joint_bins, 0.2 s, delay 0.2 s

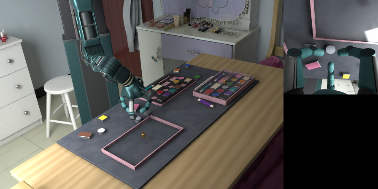R joints -9 4 102 41 -102 101, 384 123 37, 0 0 -100, 15 -99 0, 40, tips 0 -28 137, 24 14 136, -24 14 136. Torso joints 734. Base. Camera 1492 -46 730, -87 16 -47, 23 97 -10

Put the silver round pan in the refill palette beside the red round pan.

128 128 126 128 130 126 69 128 128 128 128 128 128 128 128 128 128 128 128 128
